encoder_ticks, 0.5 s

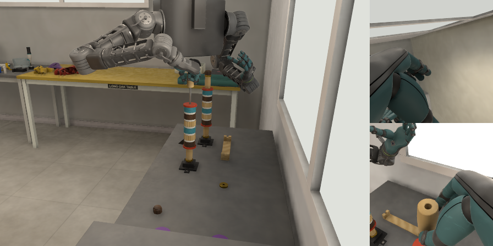R joints 32 61 -38 131 105 -70 -6, 305 -115 408, -47 21 -86, 36 93 3, 15, tips 15 26 125, 15 67 125, 6 44 66, -10 42 59. L joints -53 5 5 134 148 -71 -21, 204 150 492, -18 -76 63, -96 -2 -29, 96, tips 15 12 123, 21 -106 124, 4 -106 125, -13 -107 122. Torso joints 496. Base. Camera 1513 -599 695, -88 33 -34, 35 94 1
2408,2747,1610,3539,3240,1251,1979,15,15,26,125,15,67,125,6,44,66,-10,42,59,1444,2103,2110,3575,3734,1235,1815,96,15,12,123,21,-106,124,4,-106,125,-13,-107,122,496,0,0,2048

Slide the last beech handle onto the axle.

2390,2746,1600,3532,3225,1264,1962,1,16,32,123,16,61,125,6,45,66,-10,42,58,1444,2103,2110,3575,3734,1235,1814,96,15,12,123,21,-106,124,4,-106,125,-13,-107,122,496,0,0,2048
